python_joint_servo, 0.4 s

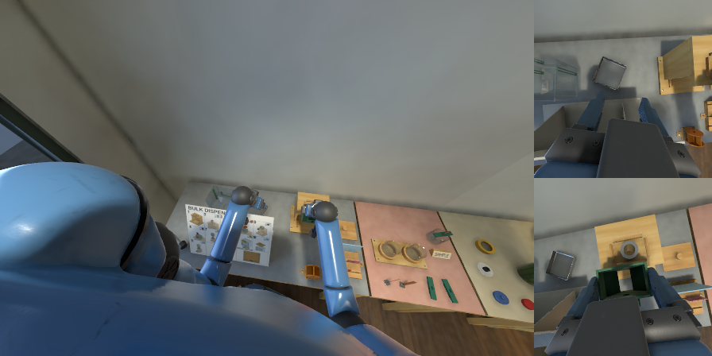R joints -26 6 103 -6 -81 11, 528 -21 263, 46 11 -88, 25 -97 1, 85. L joints 5 -8 118 2 -85 -5, 469 240 253, 42 0 -91, 0 -100 0, 62. Torso joints 845. Base. Camera 99 29 1003, 56 23 -79, 39 -92 0
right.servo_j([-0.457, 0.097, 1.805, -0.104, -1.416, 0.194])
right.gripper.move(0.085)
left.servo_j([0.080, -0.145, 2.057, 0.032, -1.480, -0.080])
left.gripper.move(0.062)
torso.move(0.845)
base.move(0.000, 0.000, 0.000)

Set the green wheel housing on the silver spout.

right.servo_j([-0.385, 0.252, 1.613, -0.071, -1.348, 0.130])
right.gripper.move(0.077)
left.servo_j([0.080, -0.147, 2.059, 0.033, -1.480, -0.080])
